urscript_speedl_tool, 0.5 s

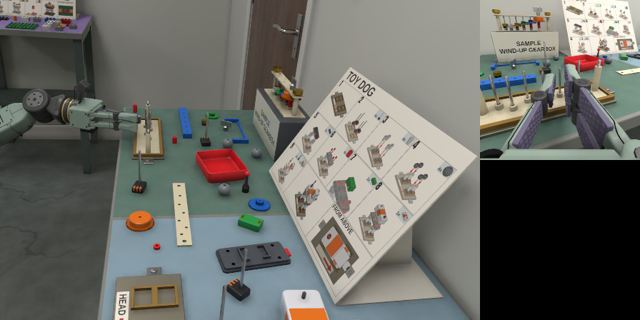R -229 441 1009, 99 0 -16, -16 0 -99, 12. Base. Camera 497, 5 46 89, 100 -10 0

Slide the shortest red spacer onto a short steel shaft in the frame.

speedl(in_tool([0.009, -0.001, -0.037, 0.00, 0.00, 0.00]), a=5)
rq_move(229)
set_base([0.000, 0.000, 0.000])
